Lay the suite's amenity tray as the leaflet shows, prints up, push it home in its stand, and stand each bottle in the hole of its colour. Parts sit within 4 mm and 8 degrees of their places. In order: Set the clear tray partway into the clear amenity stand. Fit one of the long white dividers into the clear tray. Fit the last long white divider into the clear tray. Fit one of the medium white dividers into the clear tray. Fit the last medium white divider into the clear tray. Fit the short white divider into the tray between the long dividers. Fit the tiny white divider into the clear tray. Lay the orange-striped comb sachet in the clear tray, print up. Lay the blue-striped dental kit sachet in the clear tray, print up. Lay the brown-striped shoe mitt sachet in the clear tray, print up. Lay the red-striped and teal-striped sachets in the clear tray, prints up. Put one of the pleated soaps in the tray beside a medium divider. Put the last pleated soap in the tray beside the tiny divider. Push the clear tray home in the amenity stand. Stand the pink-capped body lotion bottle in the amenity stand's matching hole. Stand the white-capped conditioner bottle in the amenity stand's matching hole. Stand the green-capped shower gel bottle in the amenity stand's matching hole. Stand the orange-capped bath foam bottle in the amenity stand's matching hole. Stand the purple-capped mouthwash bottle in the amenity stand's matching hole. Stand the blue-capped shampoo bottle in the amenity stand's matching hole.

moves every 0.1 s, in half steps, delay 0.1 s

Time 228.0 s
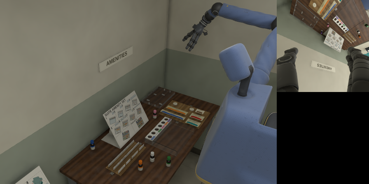C530 R596668727441581500506504400152t500408677i515590678m485590678e725610644

R530550529507496511500
R530552529505498508500e529566519
R532556527503500506500e524568520
R534562527e518564520
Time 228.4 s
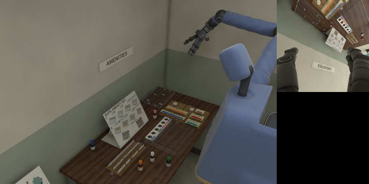C530 R602680735436577501508508401152t500408677i515590678m485590678e732623647

R534566525500502502500e514562519
R530568525e512564521
R528570523e508562521
R525572518e506562521
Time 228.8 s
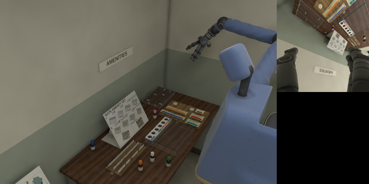C530 R608693740434576501507508401152t500408677i515590678m485590678e734633650

R521574514498500498500e502560522
R517576512e498556522
R511578509498498496500e494558524
R506576505e490560525
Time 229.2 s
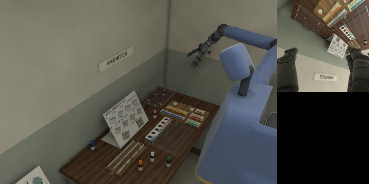C530 R612712745435576499508506401152t500408677i515590678m485590678e736648654

R500576502498496496500e488562527
R496576502501496494500e481558529
R492576499501494494500e475554530
R488572497501492494500e473552530
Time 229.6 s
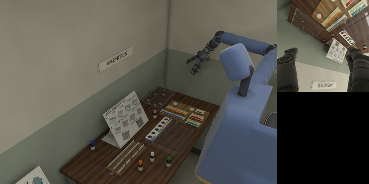C530 R611729746438578497512505401152t500408677i515590678m485590678e733660659

R483570492499492494500e473550530
R481568492501492494500e467548529
R477564492501492494500e467548529
R475562488501490494500e465544529
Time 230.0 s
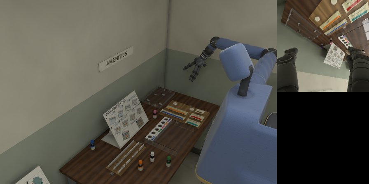C530 R607745745441580492518504402152t500408677i515590678m485590678e728669664

R473558488503488492500e461540531
R471554487503488492500e457538530
R469550487503488492500
R469548487503488492500
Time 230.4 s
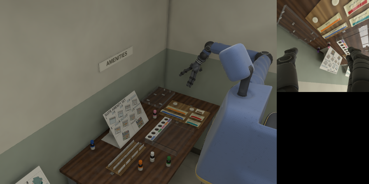C530 R602756743445583489526504404152t500408677i515590678m485590678e722675668

R469546485503488492500
R467540487503486492500
R469534487505486490500
R467532489505486490500
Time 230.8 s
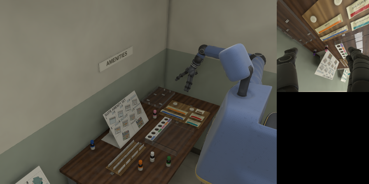C530 R595766741451586485536504407152t500408677i515590678m485590678e714680674

R469526489505486490500e450512526
R471522489505486490500e450496526
R469520489507484491500e448494526
R467524489507482489500e439498527
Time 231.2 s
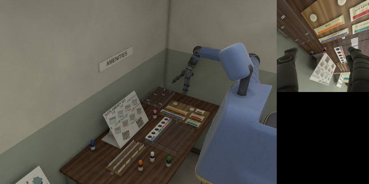C530 R590772740457589483544504411152t500408677i515590678m485590678e706683678

R464518493509480487500e433496530
R466512497509482487500e436496525
R474508496507484489500e446494517
R482504496507486491500e452492518
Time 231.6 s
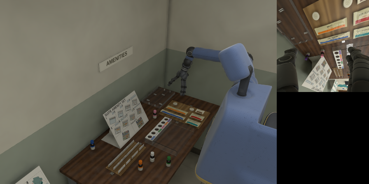C530 R583777739467593483556505417152t500408677i515590678m485590678e695682682

R482498498507486491500
R484500499507488491500
R484498501509488491500
R484492503509488491500e459482515
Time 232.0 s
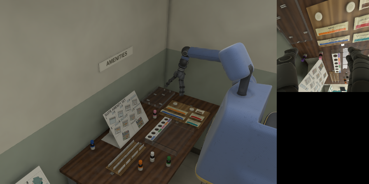C530 R579778740475596485565505424152t500408677i515590678m485590678e685680685

R486490503507488491500e457472514
R490486505507488491500e459476513
R490486505507488491500e461482513
R494488505507490491500e459482509
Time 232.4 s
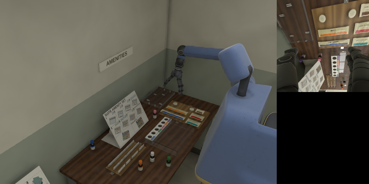C530 R577776741482597487571504430152t500408677i515590678m485590678e680676687

R494486505507490491500e463486509
R495484506507490493500e469486505
R495484506507492493500e469482505
R495482506507492493500e469488505
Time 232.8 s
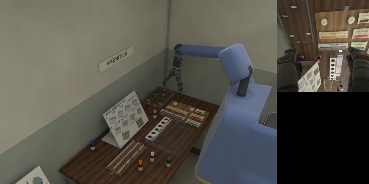C530 R576774743488599491577503436152t500408677i515590678m485590678e673671688

R495480506507492493500e467482505
R499484506507494493500e472484504
R497482506507494493500e472486504
R499484506505494494500e472486504
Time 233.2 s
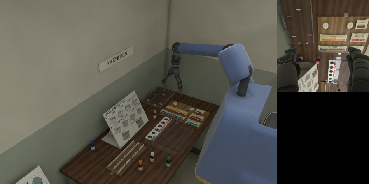C530 R575771745493600495580502440152t500408677i515590678m485590678e670668689

R499484506505494494500
R500484504505496494500
R500486502505496494500
R500486502
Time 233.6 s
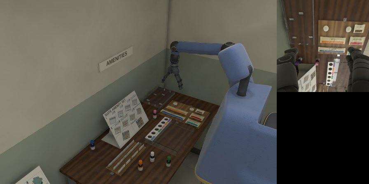C530 R575769747497600497582501443152t500408677i515590678m485590678e666665689

R500488502502498496500
R502488502502498496500e484492501
R502490500502498498500e486492501
R500490498502498498500
